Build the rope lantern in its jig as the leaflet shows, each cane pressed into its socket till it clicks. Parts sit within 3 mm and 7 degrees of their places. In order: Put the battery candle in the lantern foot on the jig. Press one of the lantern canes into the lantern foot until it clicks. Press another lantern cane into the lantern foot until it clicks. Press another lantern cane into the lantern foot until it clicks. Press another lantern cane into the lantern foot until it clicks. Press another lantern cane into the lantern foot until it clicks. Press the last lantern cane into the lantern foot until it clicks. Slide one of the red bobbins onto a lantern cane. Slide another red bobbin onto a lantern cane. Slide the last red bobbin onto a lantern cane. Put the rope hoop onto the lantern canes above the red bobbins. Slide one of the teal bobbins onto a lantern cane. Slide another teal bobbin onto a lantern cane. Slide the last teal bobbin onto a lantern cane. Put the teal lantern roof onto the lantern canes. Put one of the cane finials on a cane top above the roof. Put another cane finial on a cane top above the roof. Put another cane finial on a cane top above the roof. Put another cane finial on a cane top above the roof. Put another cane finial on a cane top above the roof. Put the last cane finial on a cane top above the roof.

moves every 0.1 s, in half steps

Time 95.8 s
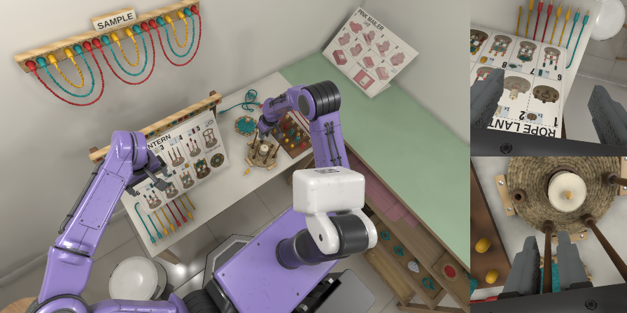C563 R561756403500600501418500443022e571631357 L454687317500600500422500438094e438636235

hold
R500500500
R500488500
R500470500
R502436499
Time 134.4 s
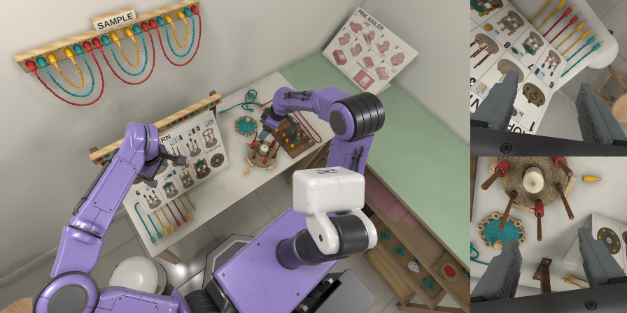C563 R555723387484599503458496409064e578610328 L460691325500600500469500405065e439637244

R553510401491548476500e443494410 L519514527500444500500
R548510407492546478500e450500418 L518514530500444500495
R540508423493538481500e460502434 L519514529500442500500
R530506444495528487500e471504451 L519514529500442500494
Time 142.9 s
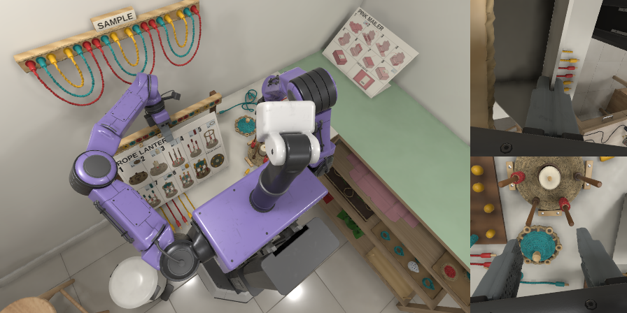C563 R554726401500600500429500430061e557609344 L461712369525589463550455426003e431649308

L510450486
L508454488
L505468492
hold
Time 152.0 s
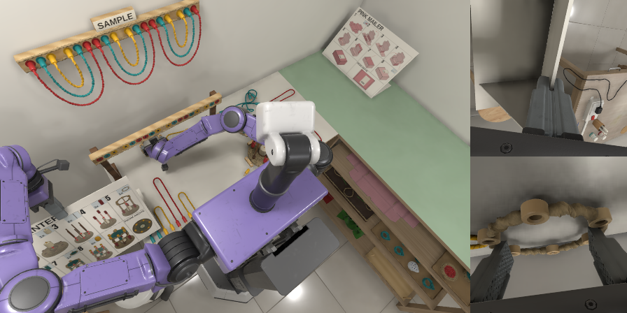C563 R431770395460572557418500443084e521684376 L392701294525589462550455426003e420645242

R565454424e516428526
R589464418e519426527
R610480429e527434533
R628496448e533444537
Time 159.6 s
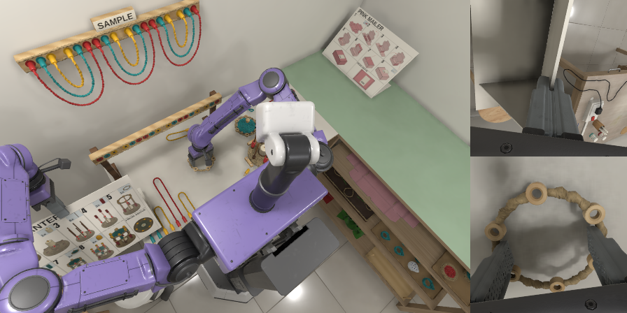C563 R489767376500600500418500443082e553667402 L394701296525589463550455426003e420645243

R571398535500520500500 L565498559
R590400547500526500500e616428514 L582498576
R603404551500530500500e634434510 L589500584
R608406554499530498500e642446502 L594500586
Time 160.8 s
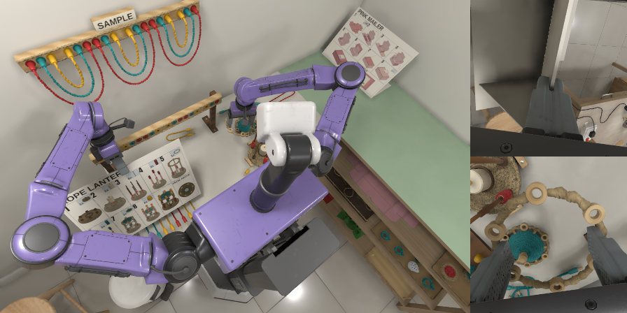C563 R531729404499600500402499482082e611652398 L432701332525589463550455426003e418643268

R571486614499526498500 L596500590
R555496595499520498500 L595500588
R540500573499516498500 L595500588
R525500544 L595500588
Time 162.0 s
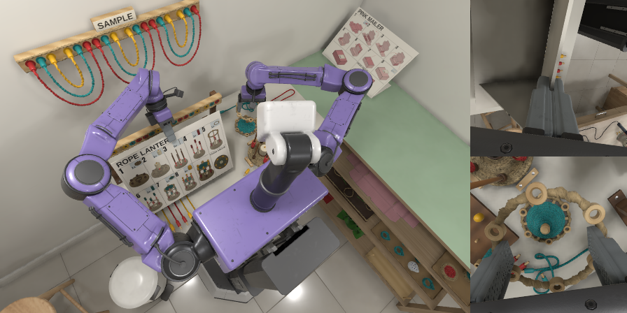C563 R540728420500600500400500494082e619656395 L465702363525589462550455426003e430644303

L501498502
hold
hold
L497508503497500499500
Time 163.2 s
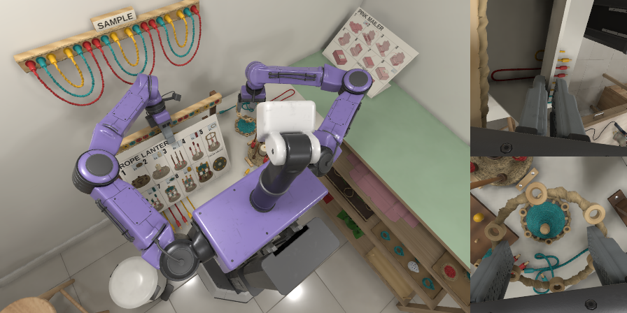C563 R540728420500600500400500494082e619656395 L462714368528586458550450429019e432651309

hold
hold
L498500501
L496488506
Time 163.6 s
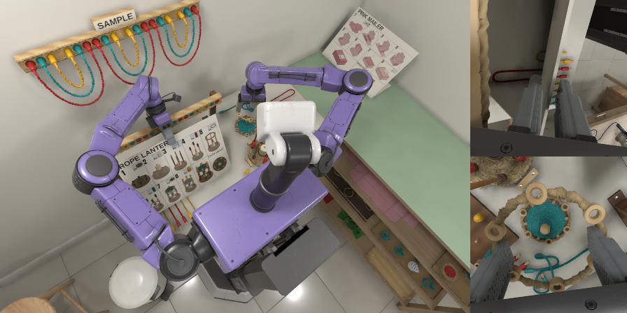C563 R540728420500600500400500494082e619656395 L462715368528587459549450429019e431651309

L492472512
L489448515
L489428515
L492424512
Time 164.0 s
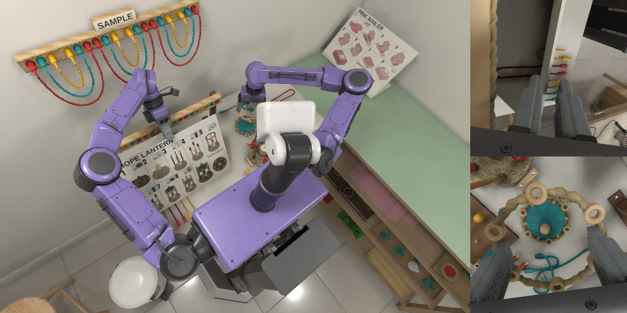C563 R540728420500600500400500494082e619656395 L460707370528587459549450429019e433649310

L497432503
L502454499
L501474497
hold
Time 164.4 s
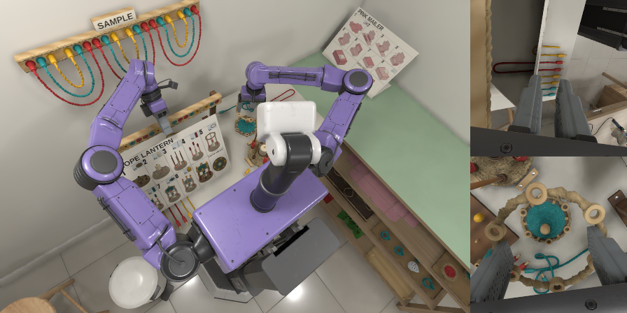C563 R540728419500600500400500493082e619656395 L461700370528587459549450429019e435645310

hold
hold
hold
hold
hold
L499500498
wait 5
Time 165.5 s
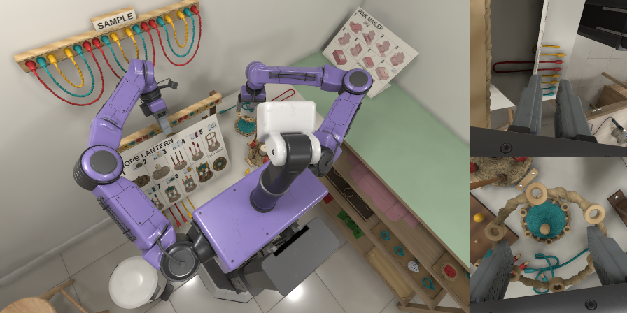C563 R540728419500600500400500494082e619656395 L460700370528587459549450429019e435645310

B499500500
B497500500
L500500500 B496500500
B495500501
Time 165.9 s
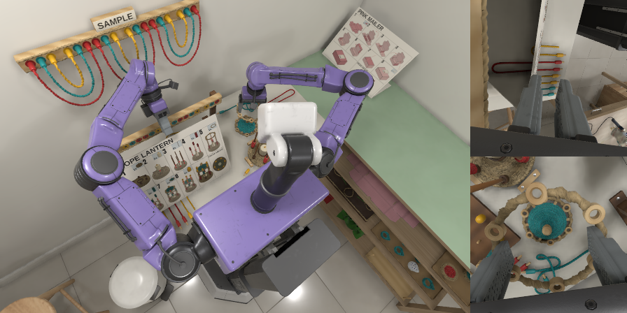C563 R541728419500600500400500494082e620656395 L461700370528587459549450429019e436645309

B495500502
B494500502
B493500501
B492500501
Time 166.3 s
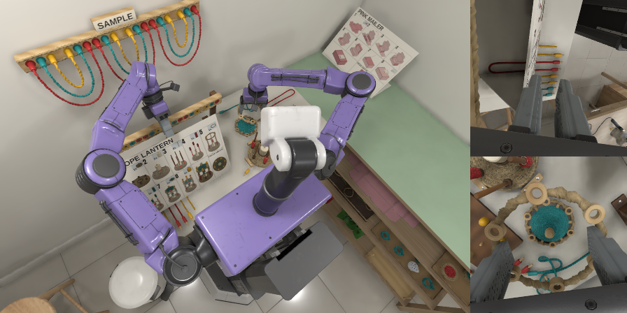C563 R543728417500600500400500494082e621656393 L462700368528587459549450429019e437645307

B491500501
B491500501
L499500498 B490500501
B489500501
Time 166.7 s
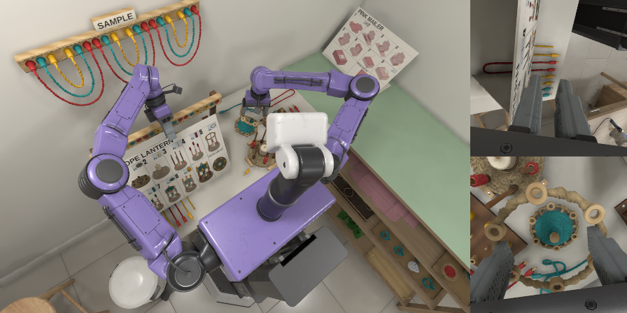C563 R545728414500600500400500494082e623656390 L465700364528587459549450429019e439645304

B489500501
B489500501
B489500501
B488500501
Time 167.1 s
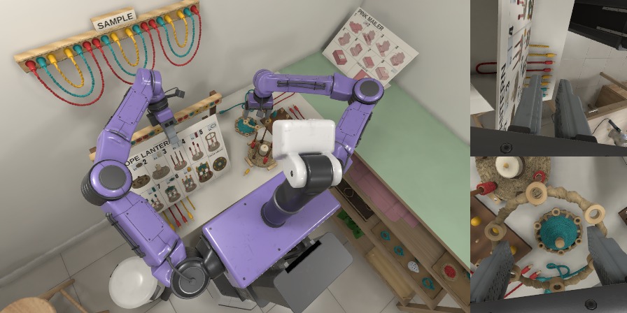C563 R547728410500600500400500494082e626656386 L467700361528587459549450429019e442645301

B488500501
B488500501
B488500500
B488500500
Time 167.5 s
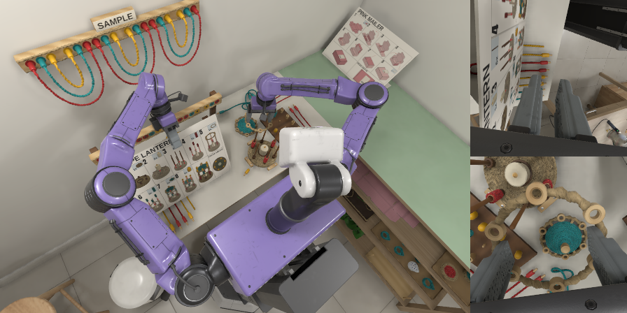C563 R550728406500600500400500494082e628656382 L470700357528587459549450429019e445645297

B489500500
B490500501
B490500501
B490500500
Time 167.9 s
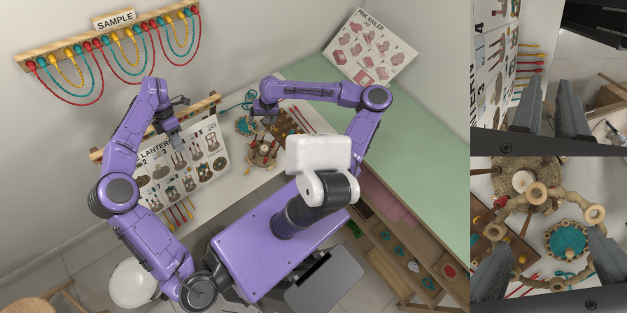C563 R552728403500600500400500493082e631656379 L472700353528587459549450429019e447645293

B491500500
B492500499
B492500499
B493500499
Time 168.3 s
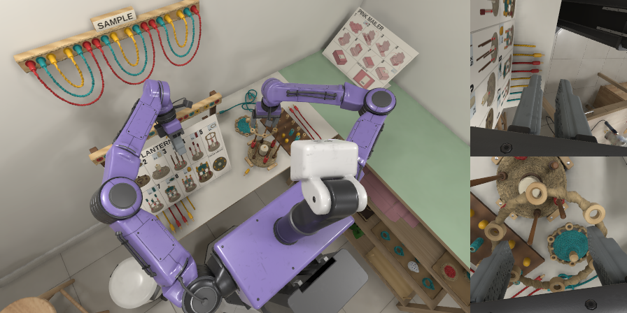C563 R555728400500600500400500494082e633656376 L474700351528587459549450429019e449645290

B494500500
B496500500
B496500499
hold
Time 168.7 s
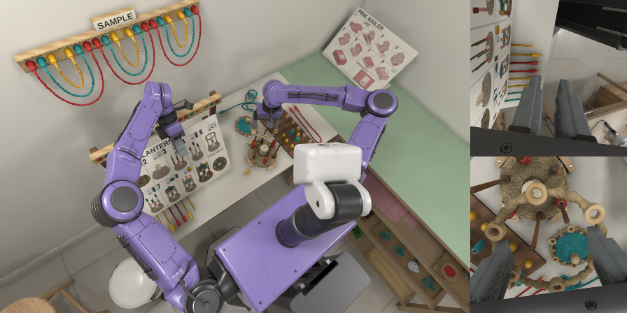C563 R555728398500600500400500493082e634656375 L475700349528587459549450429019e450645289

B498500499
B498500499
B490500499
B479500500
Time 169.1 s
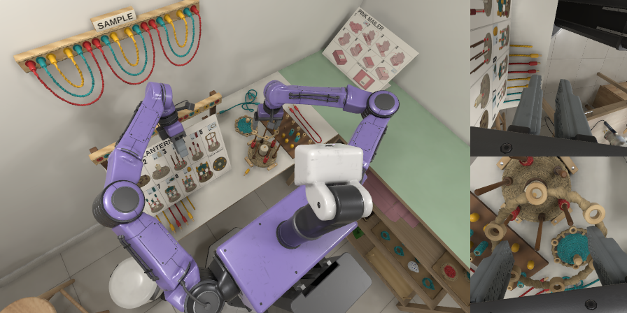C563 R557728397501600499400501494082e635656373 L477701348528586458549450429019e451645288

B469500501
B472500504
B484500504
hold
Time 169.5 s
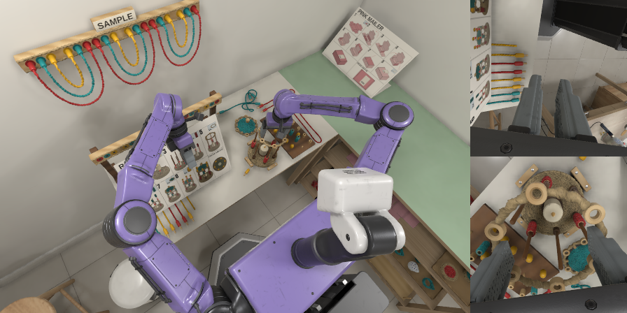C563 R563727387500600501400500493082e641656365 L484699338528587460550451428019e457645280

hold
hold
hold
hold
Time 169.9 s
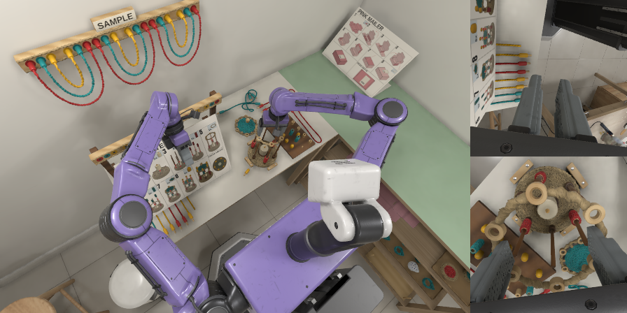C563 R562728390500600499400500493082e640656366 L481700340528586459549450429019e457645279

hold
hold
hold
hold
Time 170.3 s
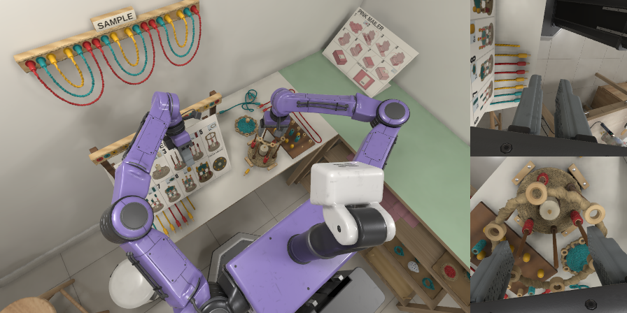C563 R562728390500600500400500494082e641656365 L482700340528587459549450429019e457645280

hold
hold
hold
hold
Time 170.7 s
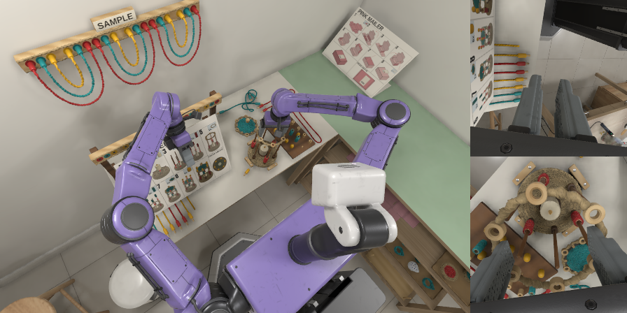C563 R562728389500600500400500494082e641656365 L482700340528587459549450429019e457645280

hold
hold
hold
R499510498
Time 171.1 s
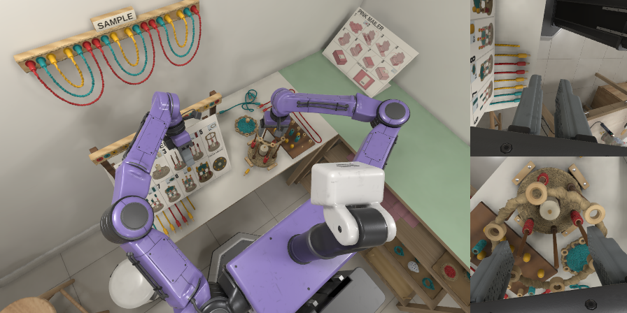C563 R562728389500600500400500494082e641656365 L482700340528587459549450429019e457645280

R499524498
R497538499500502500500
R497546499
R499548498
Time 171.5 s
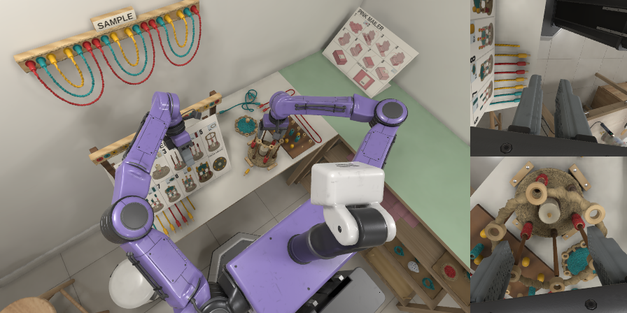C563 R562733389500600500400500494082e640657366 L482700340528587459549450429019e457645280

R499548498
R499560498
R499572498
R500584500e485526516
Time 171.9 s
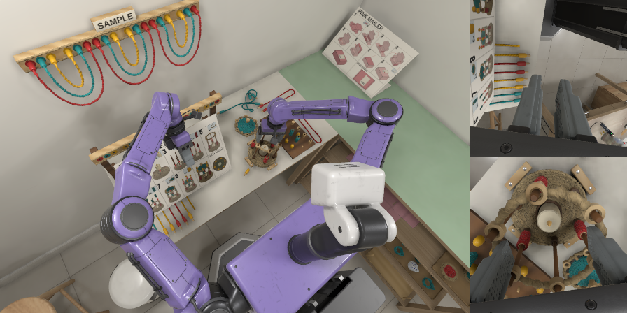C563 R562742389501600500400500495082e638658368 L482700340528587459549450429019e457645280

R500586500e483528517
R500574500e484524515
R502558499
R500534500
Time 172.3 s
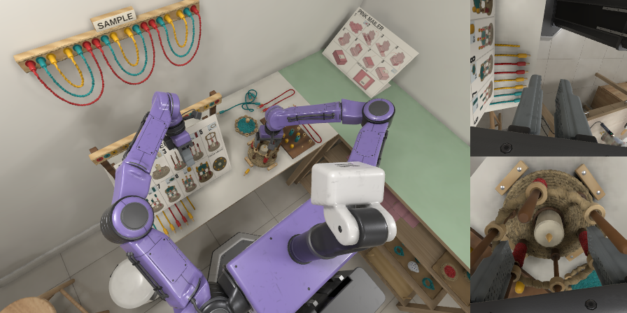C563 R562753389500600500400500494082e635662370 L482700340528587459549450429019e457645280

hold
R499506498
hold
hold
hold
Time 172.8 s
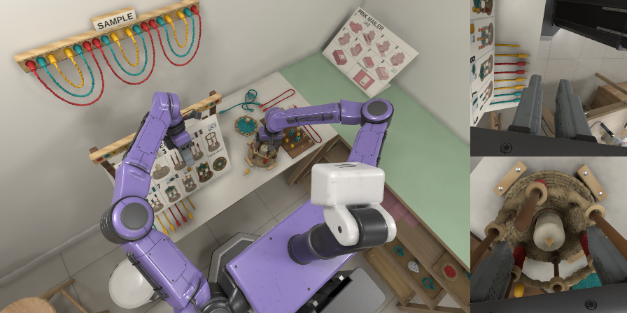C563 R562754389500600500400500495082e635662370 L482700340528587459549450429019e457645280

R500500500500500500490
R500500500500500500490
R500500500500500500496
hold
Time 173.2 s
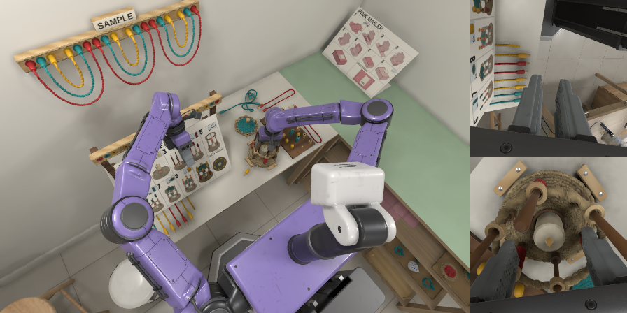C563 R562754389500600500400500495068e635662370 L482700340528587459549450429019e457645280

R500496500
R500484500
R500466500
R500432500
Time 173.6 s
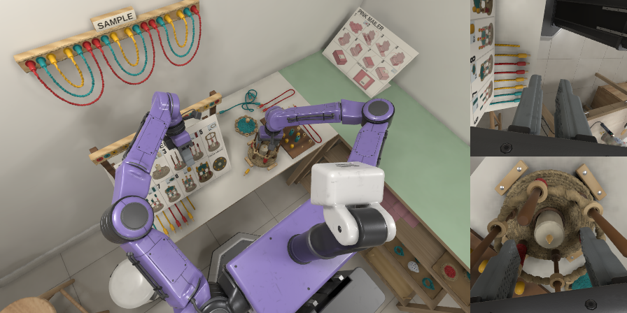C563 R562752389500600500400500494068e635662370 L482700340528587459549450429019e457645280

R500398500
R501368504e531472475
R508358510500498500493e533474473
R527386537500488500500e536492476
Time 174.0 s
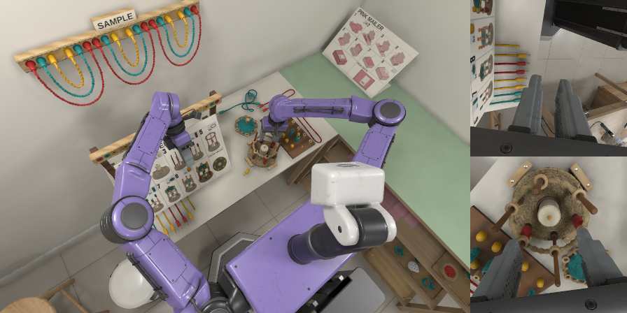C563 R562734390500600500400500494061e639658367 L482700340528587459549450429019e457645280

R551430566499476498493e537510480
R570484595499468498500e532530488
R582524610499462498492
R590554614500460500500
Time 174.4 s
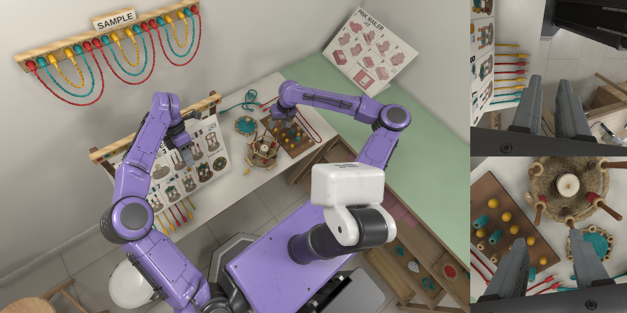C563 R572730403500600500402500479046e644661364 L482700340528587459549450429019e457645280

R595572605500458500493
R601586586500456500500
R607598562502458499493
R607606541502460499500
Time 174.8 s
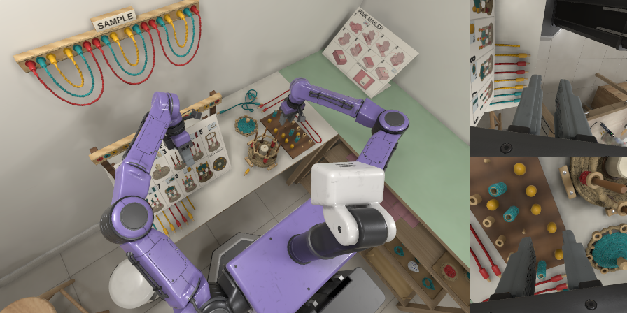C563 R586742416500600499409499458032e648667363 L482700340528587459549450429019e457645280

R603608523502464499500
R583590511502470499500
R562568505502478499500
R537540501502486499500
